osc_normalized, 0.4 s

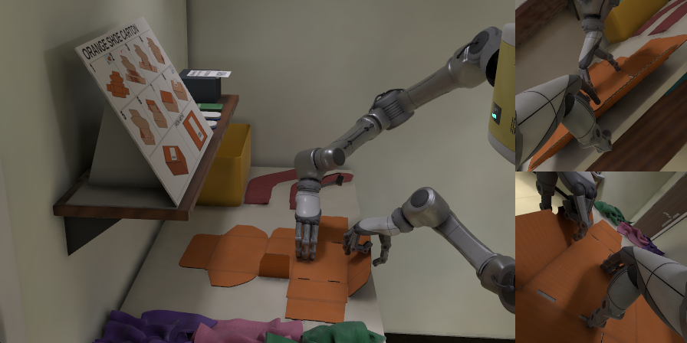R 533 -178 17, 3 2 -100, 12 99 3, 99, tips 9 -7 133, 25 109 135, 6 108 135, -11 109 131. L 404 -96 28, 21 -7 -97, -93 30 -22, 39, tips 13 -13 128, 16 -89 129, 7 -47 80, -10 -44 71. Base. Camera 673 1338 803, 0 -94 -35, -100 -1 1

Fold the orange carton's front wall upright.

[0.000, 0.000, 0.000, 0.000, 0.000, 0.000, -0.62, 0.001, 0.014, 0.009, 0.000, 0.000, 0.000, 0.005, 0.015, 0.005, 0.000, 0.000, 0.000, 0.014, -0.002, 0.054, 0.000, 0.000, 0.000, 0.25, 0.000, 0.000, 0.000, 0.000, 0.000, 0.000, 0.000, 0.000, 0.000, 0.000, 0.000, 0.000, 0.000, 0.000, 0.000]
